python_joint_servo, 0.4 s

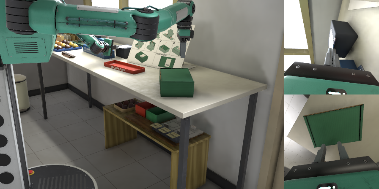R joints 84 9 -79 61 -100 96 64, 717 -14 181, 0 0 -100, 23 97 0, 35. L joints 68 88 -113 105 -25 -68 41, 494 713 82, 70 70 -15, -15 -7 -99, 0. Torso joints 634. Base. Camera 255 -1302 483, 19 92 -35, 98 -20 0
right.servo_j([1.469, 0.151, -1.378, 1.062, -1.745, 1.675, 1.119])
right.gripper.move(0.035)
left.servo_j([1.182, 1.543, -1.979, 1.827, -0.431, -1.183, 0.711])
left.gripper.move(0.000)
torso.move(0.634)
base.move(0.000, 0.000, 0.000)

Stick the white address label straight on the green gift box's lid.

right.servo_j([1.469, 0.154, -1.377, 1.068, -1.745, 1.675, 1.122])
left.servo_j([1.202, 1.590, -1.946, 1.891, -0.400, -1.179, 0.643])
